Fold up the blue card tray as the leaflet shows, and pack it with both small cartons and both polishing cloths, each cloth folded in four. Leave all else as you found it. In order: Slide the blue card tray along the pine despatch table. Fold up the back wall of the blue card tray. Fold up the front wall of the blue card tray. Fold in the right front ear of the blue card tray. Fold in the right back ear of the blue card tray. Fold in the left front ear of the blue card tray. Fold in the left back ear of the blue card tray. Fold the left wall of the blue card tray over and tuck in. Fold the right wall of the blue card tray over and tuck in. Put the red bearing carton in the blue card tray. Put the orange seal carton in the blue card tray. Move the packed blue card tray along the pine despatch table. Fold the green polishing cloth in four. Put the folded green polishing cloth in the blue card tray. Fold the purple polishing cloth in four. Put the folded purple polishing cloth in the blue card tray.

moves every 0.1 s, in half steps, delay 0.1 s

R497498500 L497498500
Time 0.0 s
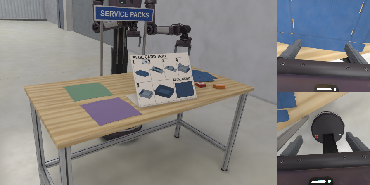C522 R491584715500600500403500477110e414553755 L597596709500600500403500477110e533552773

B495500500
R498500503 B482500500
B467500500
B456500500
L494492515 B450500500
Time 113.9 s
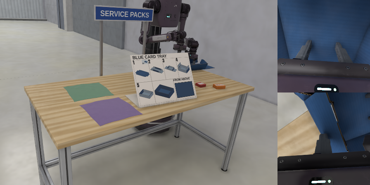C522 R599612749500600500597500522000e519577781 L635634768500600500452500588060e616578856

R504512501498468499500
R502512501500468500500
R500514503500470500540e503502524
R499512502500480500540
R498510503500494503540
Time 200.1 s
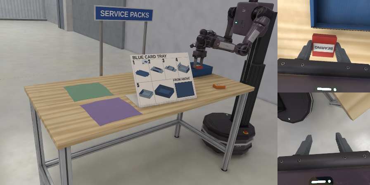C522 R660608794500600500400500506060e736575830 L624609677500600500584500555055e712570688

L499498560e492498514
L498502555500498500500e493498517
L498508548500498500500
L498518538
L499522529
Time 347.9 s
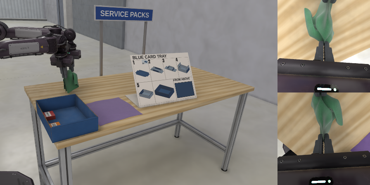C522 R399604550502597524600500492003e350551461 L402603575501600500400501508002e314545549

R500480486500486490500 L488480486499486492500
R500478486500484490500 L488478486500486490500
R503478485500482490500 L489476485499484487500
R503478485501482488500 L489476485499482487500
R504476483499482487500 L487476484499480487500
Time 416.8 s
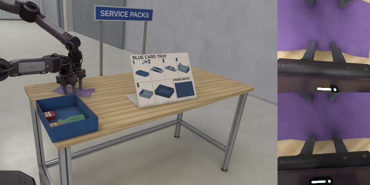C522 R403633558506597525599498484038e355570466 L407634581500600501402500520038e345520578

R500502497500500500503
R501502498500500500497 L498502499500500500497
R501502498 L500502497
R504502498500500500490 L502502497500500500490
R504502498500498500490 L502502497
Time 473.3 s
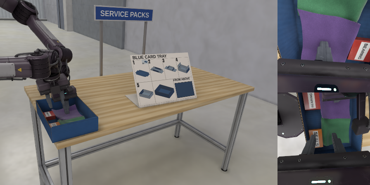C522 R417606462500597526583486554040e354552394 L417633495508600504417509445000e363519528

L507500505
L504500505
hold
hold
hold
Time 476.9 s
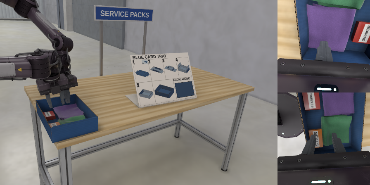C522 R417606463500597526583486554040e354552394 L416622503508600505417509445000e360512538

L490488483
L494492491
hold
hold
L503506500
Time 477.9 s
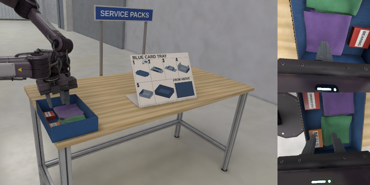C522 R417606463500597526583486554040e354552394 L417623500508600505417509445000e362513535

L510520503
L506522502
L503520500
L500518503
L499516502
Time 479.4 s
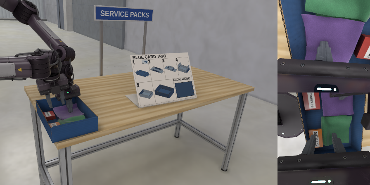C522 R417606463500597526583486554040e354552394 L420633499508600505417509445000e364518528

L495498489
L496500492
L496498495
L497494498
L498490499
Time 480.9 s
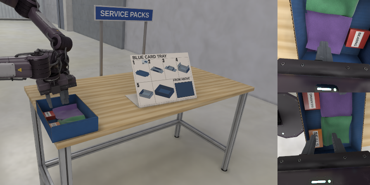C522 R417606463500597526583486554040e353552395 L416619498508600505417510445000e362512537

L493488500
hold
hold
hold
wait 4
R491502496497500500503 L494486501501500498514
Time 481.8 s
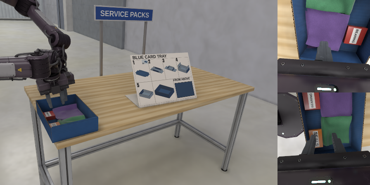C522 R417606463500597526583486554040e353552395 L414617498509599505417511445000e361511538

R483504493496500499495 L490472503
R476504493494500498500 L488464506501500498500
R474504491493500500492 L487460508502500497523
R475506490493500500500 L486462512502500497500
R474506489491500499496 L483466517502500497525
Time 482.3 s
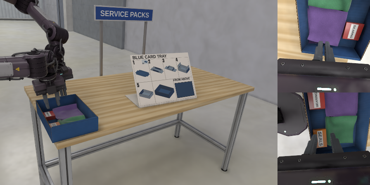C522 R413607461500598521583488554032e354551389 L413609499511599506417513446012e359507543

R471506489491502499500 L481466523502500497500e480476528
R471508489493502500497 L476468530502500497514e476474530
R474512491493500500500 L473470535502500497500e470476532
R477514494491500499500 L472472536502500497511
R488520496493500500500 L473476535
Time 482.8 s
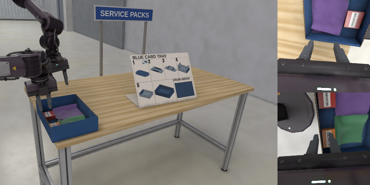C522 R405610458501599512583492554025e360550378 L406600508515599509418517446057e350500553

R496524499494500501497 L475478531501500498511
R496526502496500499507 L478476531502500497500
R499526502 L479476529502500497508
R500524500 L480480525
R500524500500500500500 L483484520501500498500
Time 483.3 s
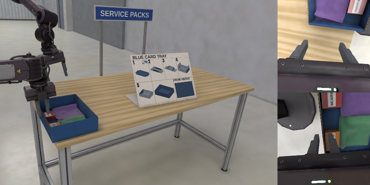C522 R404616459502600508584494555022e367550376 L401594516517598510418520446080e342496559

R498520499 L490490510
R500516497 L496496502
R501508498
R500502497
hold
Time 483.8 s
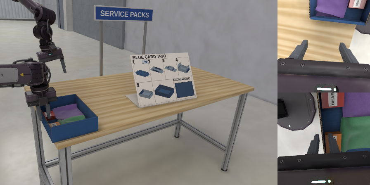C522 R405622459502600508584494555022e372550375 L398592519518598510418521446080e338495561

L498498499
R498500499500500500496
hold
hold
R498498499500500500496
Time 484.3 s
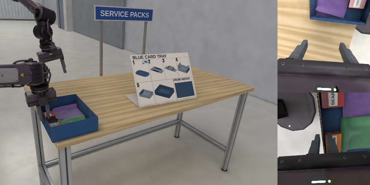C522 R405622459502600508584494555018e372550375 L399592519518598511418521446080e338495561

hold
R498500499500500500496
R498500499
R498498499500500500497
hold
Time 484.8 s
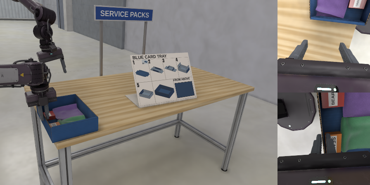C522 R404622459502600508584495555005e371550375 L399592519518598511418521446080e338495561

R498500499500500500497
hold
hold
hold
hold
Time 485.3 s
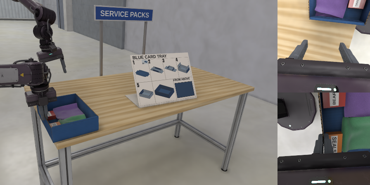C522 R404622458501600507583495555002e371551376 L399592519518598511418521446080e338495561

R500500503501502498506
R503500507
R505500511
R508500513
R510500517
R511500520
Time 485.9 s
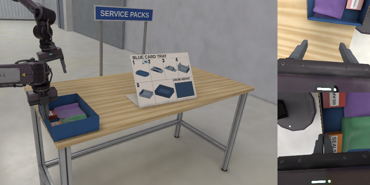C522 R405622461501600507584495554002e371551378 L399592519518598511418521446080e338495561

R509500521
R511500520
R511500520
R511500520
R508500516
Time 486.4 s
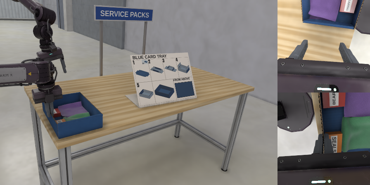C522 R409622467501600507584495554002e374553385 L399592519518598511418521446080e338495561

R507500515
R505500511
R503500507
hold
hold
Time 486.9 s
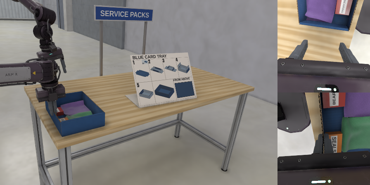C522 R410622470501600507584495554002e375554387 L399592519518598511418521446080e338495561

hold
R501500498501500498523
hold
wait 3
R498498499
hold
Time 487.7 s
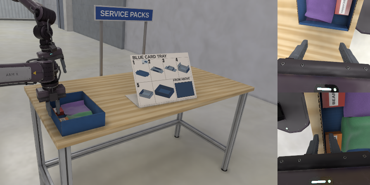C522 R410622470502600507584494554025e376553387 L399592519518598510418521446080e338495561

hold
hold
hold
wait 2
R501500496
hold
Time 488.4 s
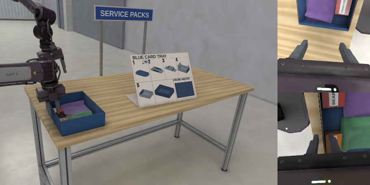C522 R410622470502600508584494554025e376553387 L399592519518598510418521446080e338495561

hold
hold
R498484499500500500505 L499494502501500498503
R500468497500500500504 L501490506501500498506
R500458497 L500488507501500498500
R503456495500500500514 L500488507502500497509
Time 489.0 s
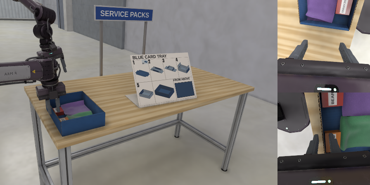C522 R411617470502600508584494554025e371554388 L399591520519598511418522446080e337494561

R515456493502500497500 L500488510
R526458491503500492521 L500486510501500498504
R537460489504500491500 L501484508502500497500
R543460489504500491533 L501484508502500497504
R544460487504500491500 L500486510502500497500e495486504
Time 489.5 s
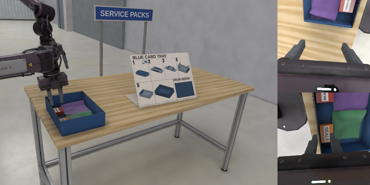C522 R418605468507599511583488554045e366554391 L399587523521597513419525447097e335492562

R545458488504500488521 L500486510504500498504
R545458488504500488500 L501484508
R545458488505502489511 L501484508502500497503
R543460489505502489500 L500486510
R543460489504500491510 L500486510502500497503
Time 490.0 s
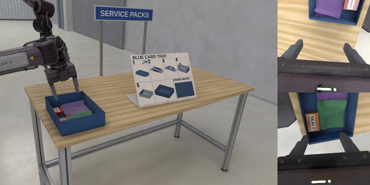C522 R429595465516598514582478553084e365554393 L400584526523596515420528447104e334489563

R543460489504500491500 L501486508
R540462489504500491509 L501486508501500498503
R537464489504500491500 L500488507501500498500
R536466491504500491507 L499490504501500498500
R531470490504500491500 L499494502501500498500
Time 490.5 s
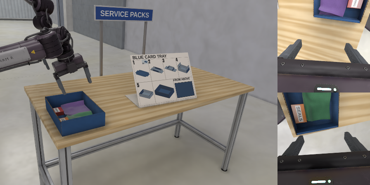C522 R441584463525595518580469552103e365554399 L401580529525595516420530448110e331488564

R526474491503502492500
R515484493 L498498499
hold
hold
hold
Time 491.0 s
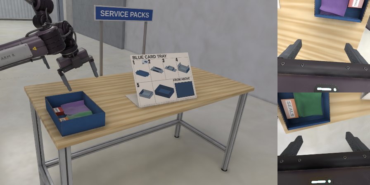C522 R447579461530593520578464551110e366554401 L401579530526595516420531448110e331487565

hold
hold
hold
hold
hold
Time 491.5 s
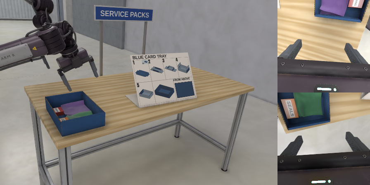C522 R447579461530593520578464551110e366554401 L401579530526595516420531448110e331487564

hold
hold
hold
hold
hold
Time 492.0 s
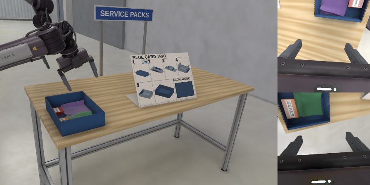C522 R447579461530593520578464551110e366554401 L401579530526595516420531448110e331487564

done
